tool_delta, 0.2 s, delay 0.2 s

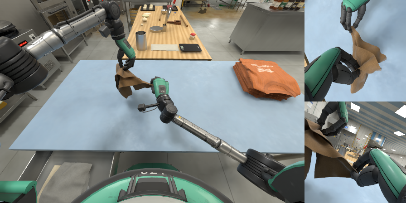R 2 391 410, -27 65 71, 6 -73 68, 0, tips 16 43 122, 21 57 125, 4 56 124, -12 52 122, -28 55 110. L -153 313 464, -46 89 1, -89 -46 4, 0, tips 16 -43 123, 21 -59 125, 4 -57 125, -13 -53 122, -28 -54 109. Base. Head 0 48. Camera 1334, 0 80 61, 100 0 0

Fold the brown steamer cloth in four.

R504498499500499499500t501510496i500492497m500498499r500500500l500500500 L504504502500500500500t501489496i499510497m500503499r500499500l500500500 B500500500
